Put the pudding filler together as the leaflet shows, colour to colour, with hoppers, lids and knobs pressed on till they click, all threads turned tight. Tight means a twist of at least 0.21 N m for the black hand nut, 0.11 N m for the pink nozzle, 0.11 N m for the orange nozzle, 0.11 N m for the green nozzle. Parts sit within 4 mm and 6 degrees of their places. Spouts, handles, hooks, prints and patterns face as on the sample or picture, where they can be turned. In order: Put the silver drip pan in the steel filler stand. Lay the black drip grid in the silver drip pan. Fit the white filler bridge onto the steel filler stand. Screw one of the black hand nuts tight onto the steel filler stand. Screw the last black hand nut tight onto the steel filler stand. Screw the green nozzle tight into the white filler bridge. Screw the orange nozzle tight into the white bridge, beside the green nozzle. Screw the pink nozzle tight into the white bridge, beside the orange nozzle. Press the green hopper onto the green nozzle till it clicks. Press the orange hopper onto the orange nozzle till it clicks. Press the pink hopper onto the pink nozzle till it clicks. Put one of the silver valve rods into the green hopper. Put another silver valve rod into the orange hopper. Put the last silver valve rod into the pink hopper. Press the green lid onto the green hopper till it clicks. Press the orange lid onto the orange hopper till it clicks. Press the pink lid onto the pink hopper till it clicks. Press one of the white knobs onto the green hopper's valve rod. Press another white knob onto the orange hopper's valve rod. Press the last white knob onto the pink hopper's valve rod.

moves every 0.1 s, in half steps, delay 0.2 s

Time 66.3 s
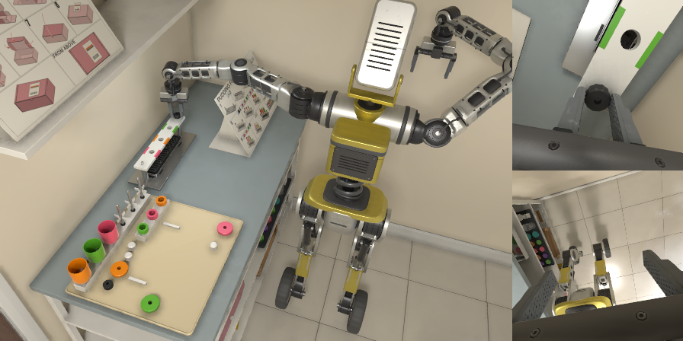C545 R662715594500600500594500466110e701673535 L419787619500600500401500514030e489724606

L500500500500610500500
L500500500500610500500e500494500
L500500500500610500500
L500500500500610500500
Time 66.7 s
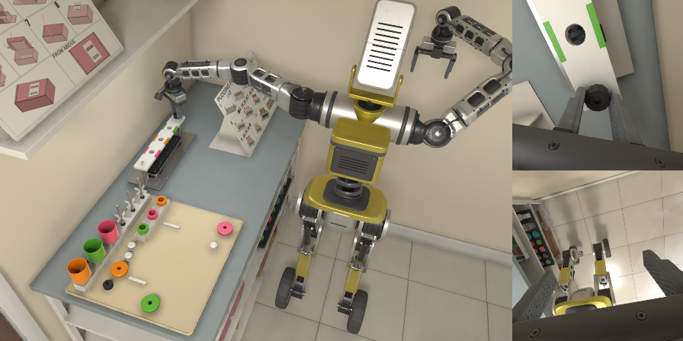C545 R662715594500600500594500466110e701673535 L419787619500600500444500583030e489723606

L500500500500610500500
Re499500498 L500500500500610500500e497492499
L500500500500610500500
L500500500500610500500
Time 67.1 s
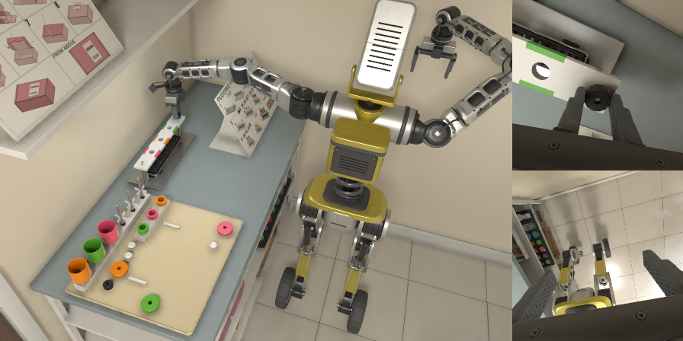C545 R662715594500600500594500466110e701673535 L419787619500600500533500595030e489722606

L500500500500610500500
L500500500500610500500e498494496
L500500500500610500500
L500500500500610500500
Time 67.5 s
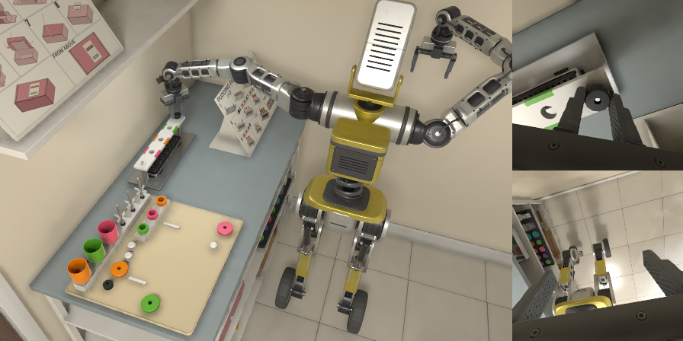C545 R662715594500600500594500466110e701673535 L419787619500600500592500540030e489721605

L500500500500610500500e498492496
L500500500500610500500
L500500500500610500500
L500500500500610500500
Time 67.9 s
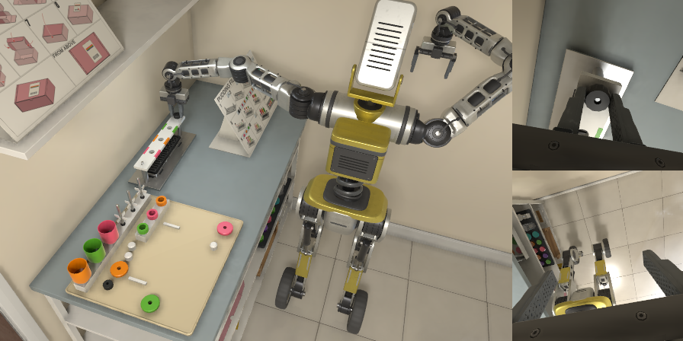C545 R662715594500600500594500466110e701673535 L419787619500600500595500469030e489720605

L500500500500608500500
L500500500500602500500e498490496
L500500500500564500500
L500500500500522500500
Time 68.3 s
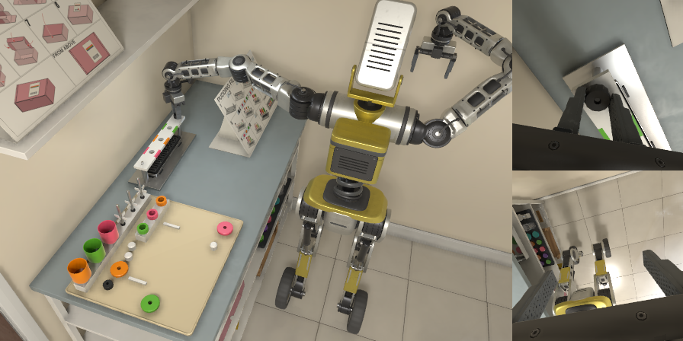C545 R662715594500600500594500466110e701673535 L419787619500600500542500409030e489719605

L500500500500504500500
hold
hold
L500500500500502500511
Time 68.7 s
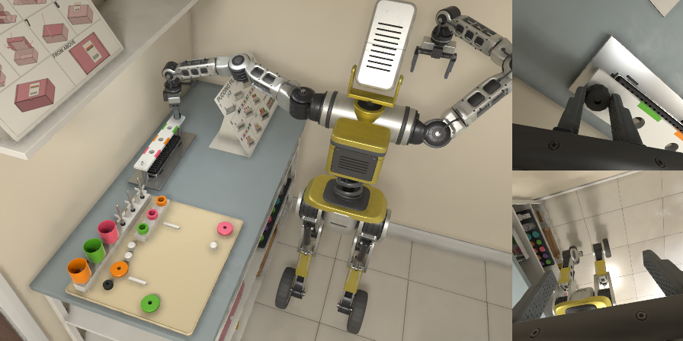C545 R662715594500600500594500466110e701673535 L419787619500600500515500401030e488718605

L500500500500496500500
L500500500500456500500
L500500500500412500500
L500500500500392500500
